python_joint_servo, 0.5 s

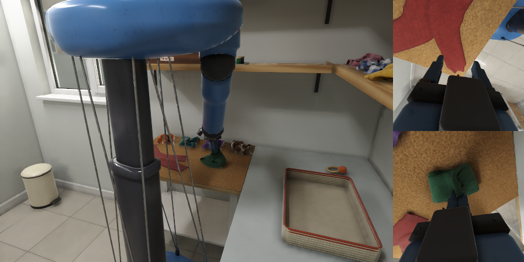R joints -31 29 63 -8 -100 43, 520 14 858, -5 -20 -98, -22 -95 20, 7. L joints 38 -15 126 0 -111 -102, 277 370 897, -1 0 -100, -90 -43 0, 70. Torso joints 737. Base. Camera -633 -570 1460, 80 49 -35, 52 -85 -2
right.servo_j([-0.547, 0.508, 1.096, -0.147, -1.750, 0.757])
right.gripper.move(0.007)
left.servo_j([0.658, -0.265, 2.202, -0.008, -1.940, -1.784])
left.gripper.move(0.070)
torso.move(0.737)
base.move(0.000, 0.000, 0.000)

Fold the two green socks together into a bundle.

right.servo_j([-0.584, 0.625, 0.805, -0.169, -1.627, 0.872])
